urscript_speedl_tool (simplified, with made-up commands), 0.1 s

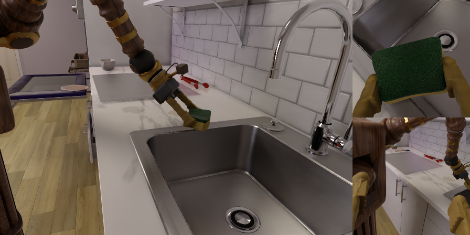R -435 12 267, 26 7 96, 95 17 -26, 100. L 56 242 630, 71 67 -20, -27 -1 -96, 73. Camera 1210, 1 37 93, 100 -4 0

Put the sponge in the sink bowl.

right: speedl(in_tool([0.000, 0.000, 0.000, 0.00, 0.00, 0.00]), a=5)
right: rq_move(0)
left: speedl(in_tool([0.120, 0.112, 0.145, 0.23, 0.02, -0.17]), a=5)
left: rq_move(71)
